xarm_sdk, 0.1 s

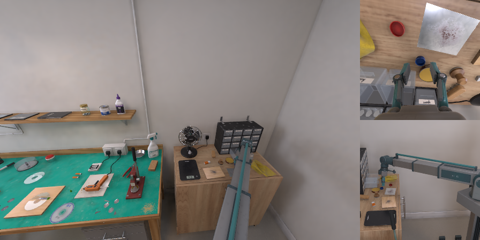R 456 -760 57, 13 -4 -99, 29 96 0, 48. Base. Camera 33 121 861, 77 -48 -43, -53 -85 0
arm.set_servo_cartesian([456.2, -759.8, 57.2, -179.8, 8.0, 163.1])
arm.set_gripper_position(423)
base.move(0.0, 0.0, 0.0)

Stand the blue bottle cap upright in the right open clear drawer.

arm.set_servo_cartesian([457.4, -759.6, 53.0, -179.9, 8.0, 163.1])
base.move(0.1, 0.1, 0.0)
